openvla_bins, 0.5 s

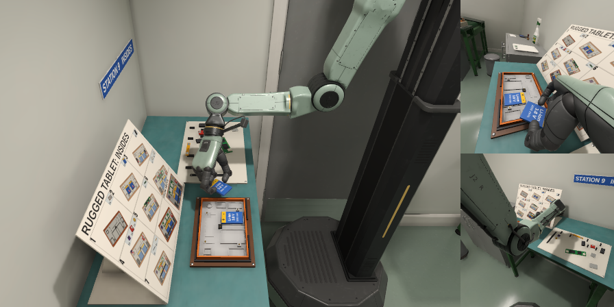R -34 108 1019, 27 88 40, -56 48 -67, 24, tips 22 26 130, 23 85 131, 8 54 76, -13 51 67. Camera 761, 3 -79 -61

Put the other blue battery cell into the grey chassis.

146 170 81 130 69 84 20 128 128 128 128 128 128 128 128 128 128 128 128
